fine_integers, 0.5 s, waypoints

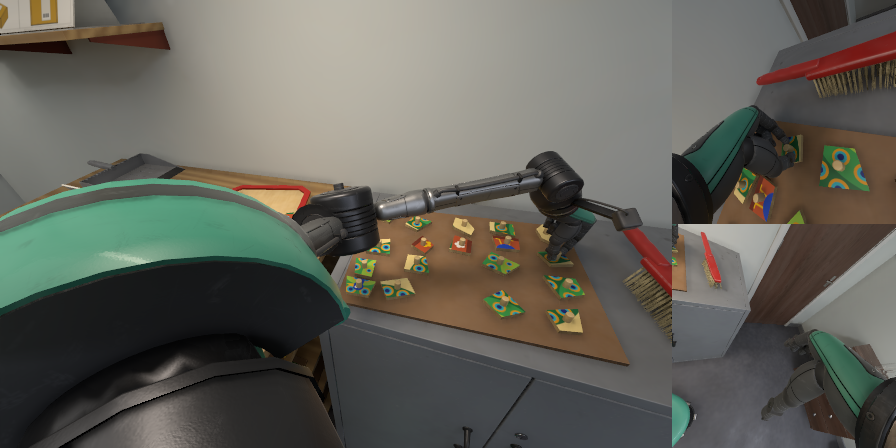R 320 -301 1205, 0 0 -100, 100 0 0, 96, tips 15 -12 123, 21 106 124, 4 106 125, -13 107 122, -28 104 102. L 661 238 932, 0 1 -100, -100 9 0, 6, tips 15 -31 124, 16 -60 125, 7 -44 74, -10 -40 66, -21 -39 59. Base. Head 60 35. Camera 79 76 1358, 36 71 -60, 86 -50 -7
31976,-30066,120454,-22206,-22214,98,9600,1494,-1207,12305,2111,10568,12423,395,10635,12531,-1255,10671,12162,-2815,10437,10222,66051,23849,93200,-21103,23174,17,596,1532,-3098,12392,1599,-6021,12545,658,-4367,7392,-967,-4002,6600,-2096,-3857,5927,0,0,0,10488,6057

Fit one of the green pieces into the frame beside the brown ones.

31984,-30041,120455,-22206,-22215,101,9600,1492,-1200,12307,2112,10562,12425,393,10631,12533,-1256,10666,12164,-2815,10434,10224,66036,23868,93159,-21111,23178,29,0,1601,-3783,12325,1682,-5114,12419,657,-4368,7193,-967,-4002,6400,-2145,-3875,5882,-2,0,-4,10475,6056
